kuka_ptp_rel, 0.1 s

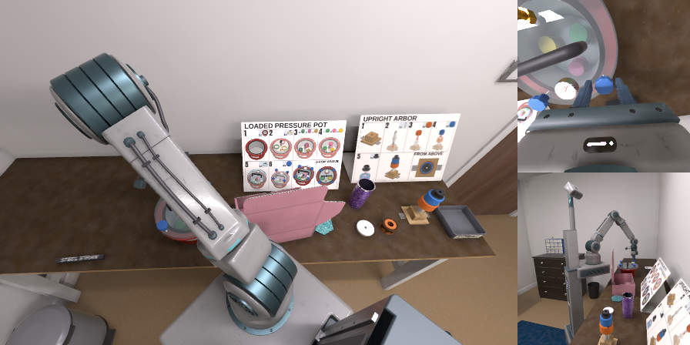R joints -10 37 -17 110 19 35 31, 553 -28 154, 1 1 -100, 77 63 1, 43. Torso joints 592. Base. Head -47 50. Camera -7 94 821, 43 -47 -77, -73 -68 1

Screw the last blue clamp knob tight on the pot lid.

PTP_REL {A1 2.34, A2 -0.35, A3 3.15, A4 0.20, A5 -3.44, A6 -0.58, A7 -9.58}
